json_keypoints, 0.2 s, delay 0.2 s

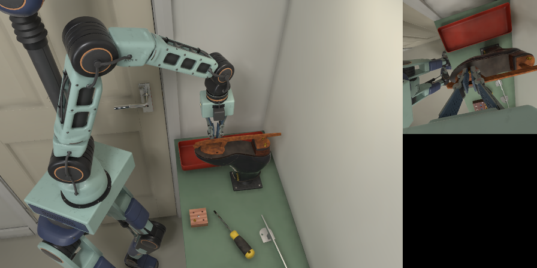R 341 301 1046, 1 0 -100, 89 46 0, 8. Base. Camera 542 -382 1891, -22 61 -76, 94 34 0
{"arm": {"points": [340.3, 301.1, 1166.0, 328.6, 294.1, 1045.9, 353.5, 307.0, 1046.0]}, "base": [0.0, 0.0, 0.000]}

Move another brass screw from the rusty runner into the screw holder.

{"arm": {"points": [336.7, 300.3, 1216.9, 325.4, 293.6, 1096.8, 349.6, 306.1, 1096.9]}, "base": [-0.1, -0.2, 0.000]}
